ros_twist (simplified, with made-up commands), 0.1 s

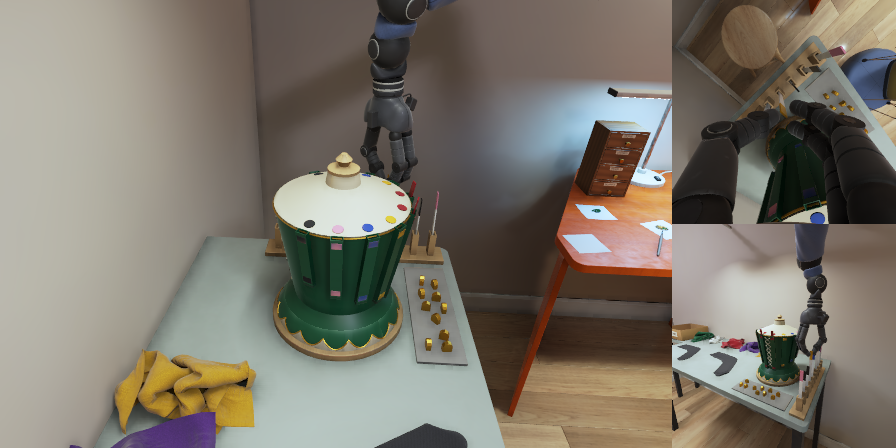R 811 -161 210, -5 -4 -100, -98 21 4, 11, tips 0 -17 177, 15 16 178, -15 16 178. Base. Camera 371 604 619, 51 -69 -52, -79 -61 3

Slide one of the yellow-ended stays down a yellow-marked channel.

twist: {linear: {x: 0.000, y: 0.000, z: 0.000}, angular: {x: 0.00, y: 0.00, z: 0.00}}
gripper: {position: 0.001}
thumb: {thumb_x: 0.000, thumb_y: 0.009, thumb_z: 0.000}
index: {index_x: 0.000, index_y: -0.017, index_z: 0.001}
middle: {middle_x: 0.000, middle_y: -0.012, middle_z: -0.007}
cmd_vel: {linear: {x: 0.000, y: 0.000}, angular: {z: 0.00}}
